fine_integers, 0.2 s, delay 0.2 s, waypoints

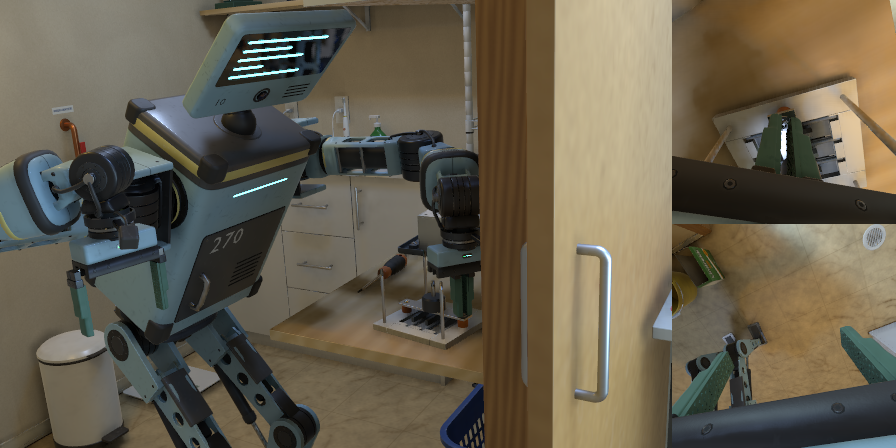R 295 -467 172, 0 0 -100, -19 -98 0, 110. L 600 24 47, 0 1 -100, -63 -78 0, 7. Base. Camera 1112 -1091 542, -55 79 -26, 83 55 -7
29480,-46735,17165,-31257,2949,-58,11000,59964,2384,4652,-29557,10491,81,732,0,0,0

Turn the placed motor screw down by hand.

29466,-46814,17169,-31258,2949,-57,11000,59960,2375,4668,-29571,10447,89,1732,-2,-29,2
